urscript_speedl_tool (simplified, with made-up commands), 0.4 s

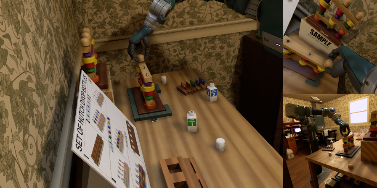R -42 391 1114, 0 100 0, -99 0 -14, 24, tips 15 27 124, 24 66 125, 7 66 125, -10 43 56, -22 42 51. Base. Camera 572, -5 45 89, 100 10 0

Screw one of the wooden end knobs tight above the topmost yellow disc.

speedl(in_tool([0.002, -0.001, 0.003, -0.01, 0.03, 1.73]), a=5)
rq_move(231)
set_thumb([0.003, 0.001, 0.000])
set_index([0.000, 0.000, 0.000])
set_middle([0.000, 0.000, 0.000])
set_ring([0.000, 0.000, 0.000])
set_little([0.000, 0.000, 0.000])
set_base([0.000, 0.000, 0.000])
